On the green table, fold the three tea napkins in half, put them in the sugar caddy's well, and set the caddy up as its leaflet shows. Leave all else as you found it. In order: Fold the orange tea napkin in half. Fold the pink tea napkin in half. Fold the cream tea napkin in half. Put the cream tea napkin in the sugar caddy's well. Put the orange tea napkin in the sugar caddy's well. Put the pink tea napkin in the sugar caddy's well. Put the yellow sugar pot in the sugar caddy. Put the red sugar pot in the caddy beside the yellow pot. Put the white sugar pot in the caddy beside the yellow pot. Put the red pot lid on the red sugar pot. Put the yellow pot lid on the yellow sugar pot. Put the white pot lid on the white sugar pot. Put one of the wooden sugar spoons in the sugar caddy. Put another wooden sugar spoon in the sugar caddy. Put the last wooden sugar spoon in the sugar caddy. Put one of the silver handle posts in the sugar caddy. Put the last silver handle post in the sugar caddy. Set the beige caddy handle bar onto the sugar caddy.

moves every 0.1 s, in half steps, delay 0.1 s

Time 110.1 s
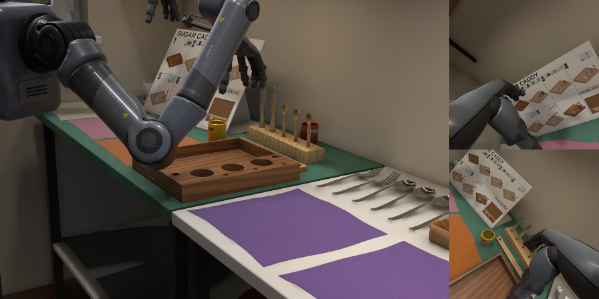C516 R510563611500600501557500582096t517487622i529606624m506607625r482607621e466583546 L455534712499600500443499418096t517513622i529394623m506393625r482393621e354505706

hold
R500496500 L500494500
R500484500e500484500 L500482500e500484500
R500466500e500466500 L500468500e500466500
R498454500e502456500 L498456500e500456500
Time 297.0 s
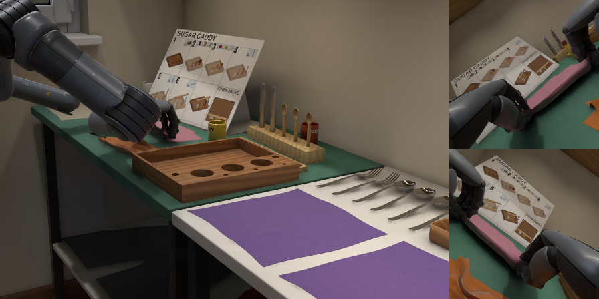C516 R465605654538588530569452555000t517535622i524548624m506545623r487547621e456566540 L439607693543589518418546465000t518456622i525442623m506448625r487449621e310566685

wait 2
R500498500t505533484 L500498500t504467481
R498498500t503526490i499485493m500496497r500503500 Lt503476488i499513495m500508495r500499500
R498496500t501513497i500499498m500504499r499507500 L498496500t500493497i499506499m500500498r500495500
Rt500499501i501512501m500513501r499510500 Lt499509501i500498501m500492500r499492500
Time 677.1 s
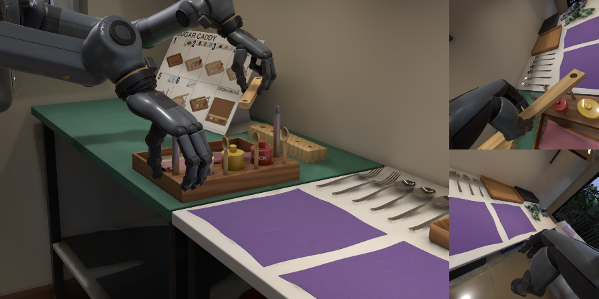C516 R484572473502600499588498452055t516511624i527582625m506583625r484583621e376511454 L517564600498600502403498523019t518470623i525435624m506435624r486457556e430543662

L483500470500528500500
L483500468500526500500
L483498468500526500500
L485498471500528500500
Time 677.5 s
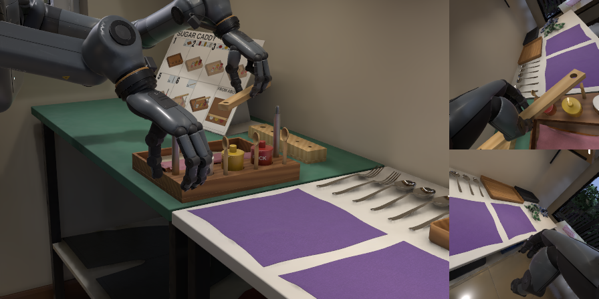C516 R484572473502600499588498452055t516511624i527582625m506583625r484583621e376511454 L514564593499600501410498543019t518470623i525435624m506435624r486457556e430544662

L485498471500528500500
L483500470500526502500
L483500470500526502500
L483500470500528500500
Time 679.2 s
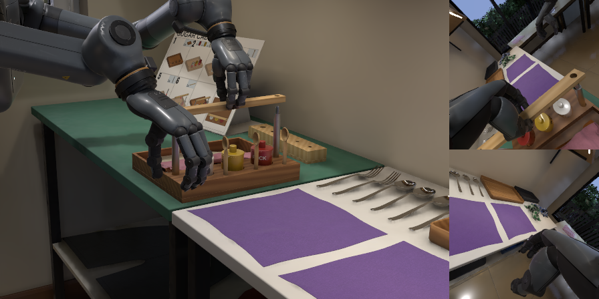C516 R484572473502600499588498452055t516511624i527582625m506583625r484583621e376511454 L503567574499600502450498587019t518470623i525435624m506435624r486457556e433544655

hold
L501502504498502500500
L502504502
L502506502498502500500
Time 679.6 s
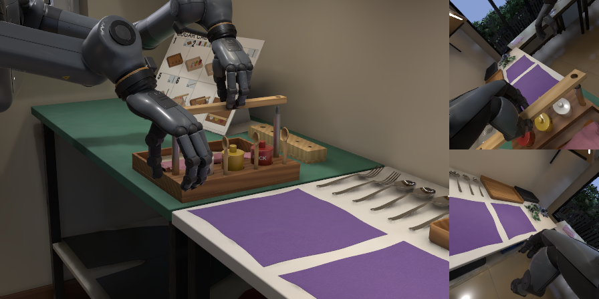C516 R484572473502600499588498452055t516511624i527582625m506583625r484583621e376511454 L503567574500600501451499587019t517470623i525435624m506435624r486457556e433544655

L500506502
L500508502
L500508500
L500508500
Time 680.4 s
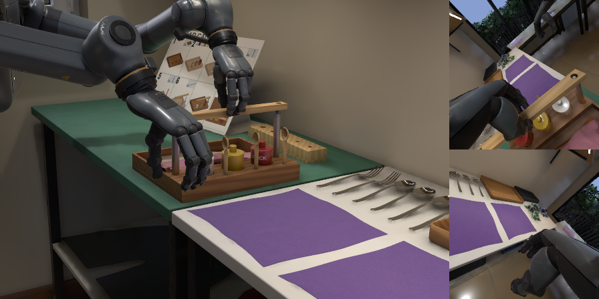C516 R484572473502600499588498452055t516511624i527582625m506583625r484583621e376511454 L504571574500600500452500588019t517470623i525435624m506435624r486457556e432546656

L498508500
L500508500
L500508500
L500508500
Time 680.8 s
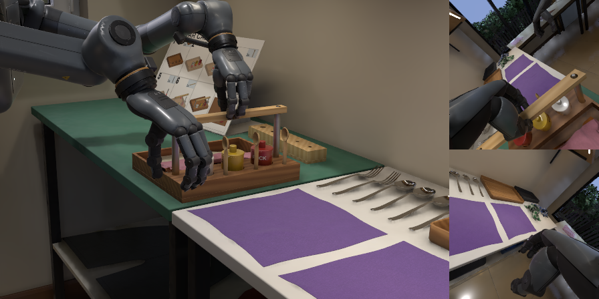C516 R484572473502600499588498452055t516511624i527582625m506583625r484583621e376511454 L504573574500600500452500588019t517470623i525435624m506435624r486457556e432546656

L500506500
L500506502
hold
L500500500
hold
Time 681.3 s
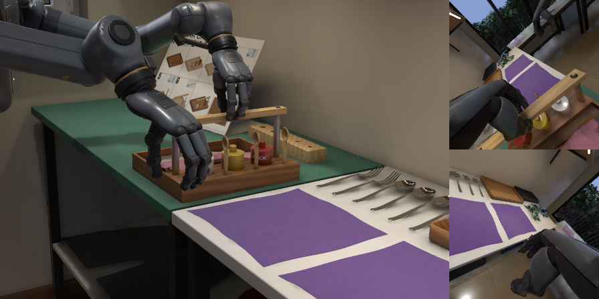C516 R484572473502600499588498452055t516511624i527582625m506583625r484583621e376511454 L504573574500600500452500588019t517470623i525435624m506435624r486457556e432547656

hold
hold
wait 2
Lt502482494i499509498m500508498
Lt501494498i500503499m500503499
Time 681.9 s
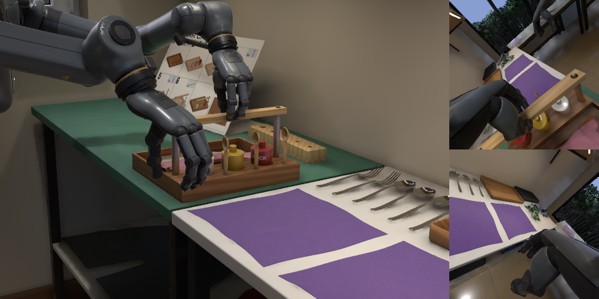C516 R484572473502600499588498452055t516511624i527582625m506583625r484583621e376511454 L504573574500600500452500588019t517470623i525435624m506435624r486457556e432547656

Lt500501500i500499500m500499500
Lt500501500i500499500
Lt500501500i500498500m500498500
Lt500501500
Lt500502500i500498500m500498500
L500498502t500504500i500497500m500497500
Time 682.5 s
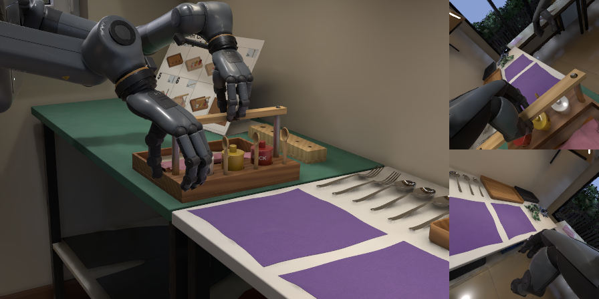C516 R484572473502600499588498452055t516511624i527582625m506583625r484583621e376511454 L504573574500600500452500588024t517472623i525432624m506433624r486457556e432547656

L500492502i500498500r500501502
L500478500t500506500i500496500m500495500r500502506
L498462500t500504501m500497500r500503506
L497454508502498502500t500506501i501494500m500494500r500502506
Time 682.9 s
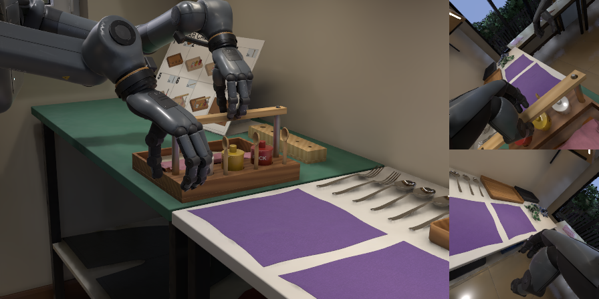C516 R484572473502600499588498452055t516511624i527582625m506583625r484583621e376511454 L504571574500600500452500588031t517477623i526429624m506429624r487458558e432546656

L493456517502492502500t500503500i500497500m500497500r500501505
L488464532502486500500t500506500i501494500m500494500
L481474547502480502500t500502500i500499500m500498500r500500502
L480480555502478502500t500506500i501494500m500494500
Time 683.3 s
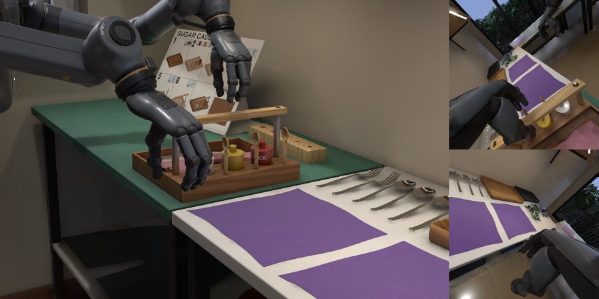C516 R484572473502600499588498452055t516511624i527582625m506583625r484583621e376511454 L502562578499600502447498585042t517482623i526424625m506424624r487460565e432542659

L479480557502476502500t500502500i500498500m500498500r500500501
L480482555504476503500t500507500i501493500m500494500
L480482553504476503500t500502500i500498500m500499500
L480484553504476503500t500507500i501494500m500494500
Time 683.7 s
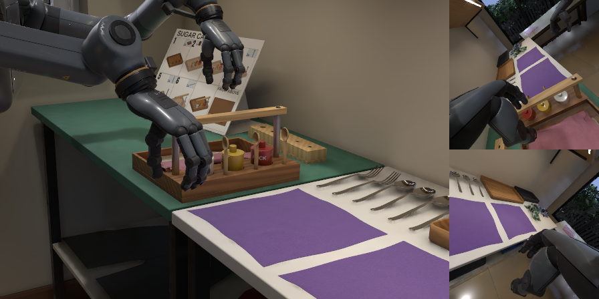C516 R484572473502600499588498452055t516511624i527582625m506583625r484583621e376511454 L498558589497600502435497576051t517486623i527420625m506419624r487460566e427542668

L477486557504476503500t500502500i500499500m500498500
L477490561501476504500t500507500i501494500m500493500
L476498563501476504500t500502500i500498500m500498500
L478502565502476502500t500507500i501493500m500493500
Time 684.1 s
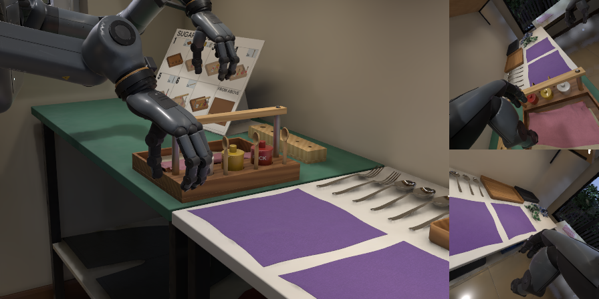C516 R484572473502600499588498452055t516511624i527582625m506583625r484583621e376511454 L493555603495600504420494560062t517492624i527414625m506414624r487460567e421542677

L478502565502476502500t500502500i500498500m500498500
L476502567501474504500t500507500i501493500m500493500
L476504567501474504500t500503500i500498500m500498500
L476504567501476504500t500507500i501493500m500493500e457492535
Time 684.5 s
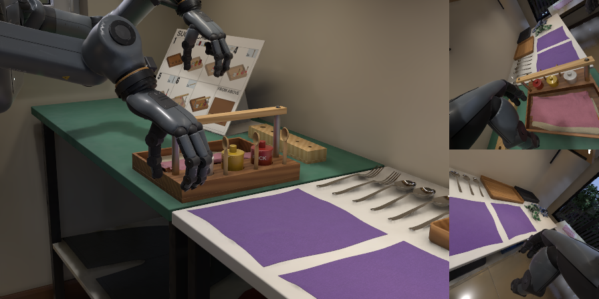C516 R484572473502600499588498452055t516511624i527582625m506583625r484583621e376511454 L488555615493600503412492546072t516497624i528409625m506409625r487460567e412543685

L476502567503476505500t500503500i500498500m500497500e457490533
L476502565503474505500t500506500i501494500m500493500e456492531
L478502565502474502500t501503500i500497500m500497500e454492528
L478502567502476502500t501505499i501494500m500494500
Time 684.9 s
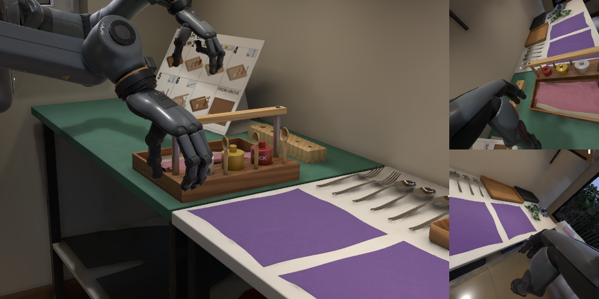C516 R484572473502600499588498452055t516511624i527582625m506583625r484583621e376511454 L483556630489599503405489529084t516504624i528403625m506403625r487460567e403542692

L476504567501476504500i500498500m500497500
L476504565501476504500t500505499i500496499m500494500
L479502559501478504500t500501500i500499500m500499500
L484500542502484502500t500503499i500497499m500497500
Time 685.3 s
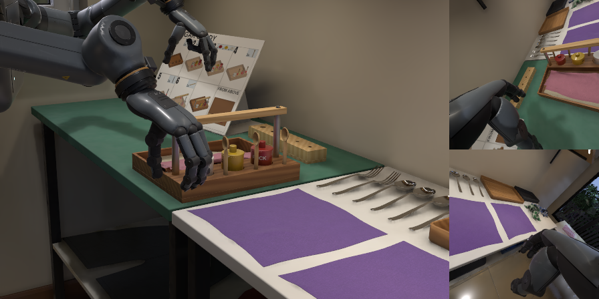C516 R484572473502600499588498452055t516511624i527582625m506583625r484583621e376511454 L477556646486599501401486508096t517510623i529397624m506396625r487460567e392540698

L491500525502490502500m500498500
L496502511
L499500504500498500500
hold
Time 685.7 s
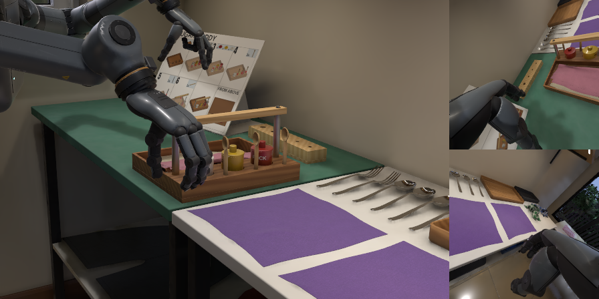C516 R484572473502600499588498452055t516511624i527582625m506583625r484583621e376511454 L475557652485599500401485499096t517513622i529396624m506393625r487460567e387539700

L500500500
hold
hold
hold
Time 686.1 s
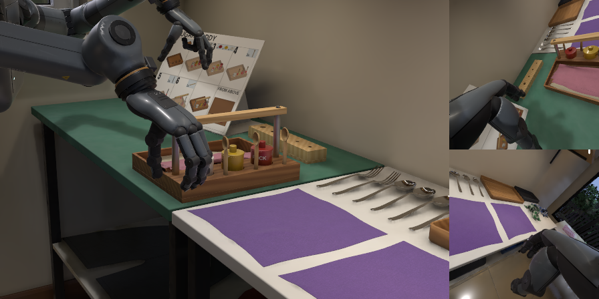C516 R484572473502600499588498452055t516511624i527582625m506583625r484583621e376511454 L475557652485599500401485499096t517513622i529396624m506393625r487460567e387539700

hold
L500500500
hold
hold
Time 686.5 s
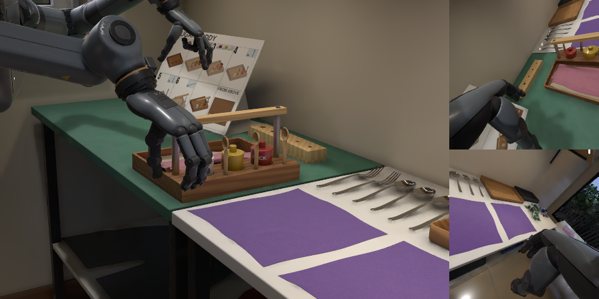C516 R484572473502600499588498452055t516511624i527582625m506583625r484583621e376511454 L475557652485599500401485499096t517513622i529396624m506393625r487460567e387539700

done
